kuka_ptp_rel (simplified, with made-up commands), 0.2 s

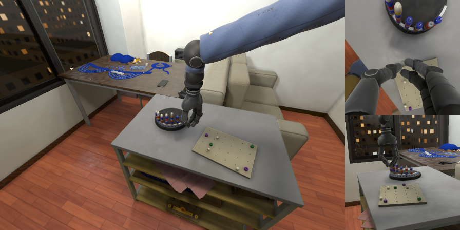R joints 123 19 -123 111 -60 18 -136, 710 -35 134, 5 -2 -100, 70 -71 5, 0, tips 0 -12 177, 15 14 179, -15 6 176. Torso joints 555. Base. Camera 143 4 624, 78 7 -61, 9 -100 0

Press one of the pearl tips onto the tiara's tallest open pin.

PTP_REL {A1 0.17, A2 -3.12, A3 -0.12, A4 -5.13, A5 0.29, A6 1.73, A7 -6.53}
